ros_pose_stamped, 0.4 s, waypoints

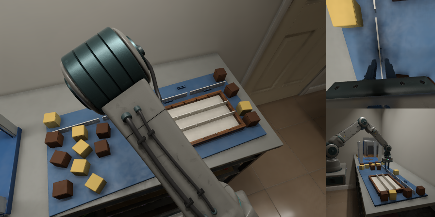R 600 157 51, 0 0 -100, -100 -4 0, 20. Base. Camera 130 134 696, 54 -18 -82, -31 -95 1
pose: {position: {x: 0.5998, y: 0.1570, z: 0.0509}, orientation: {x: 0.723, y: -0.691, z: 0.001, w: 0.000}}
gripper: {position: 0.0203}
base: {forward: 0.0000, left: 0.0000, turn_left: 0.000}

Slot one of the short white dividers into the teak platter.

pose: {position: {x: 0.5999, y: 0.1573, z: 0.0360}, orientation: {x: 0.721, y: -0.693, z: 0.001, w: -0.002}}
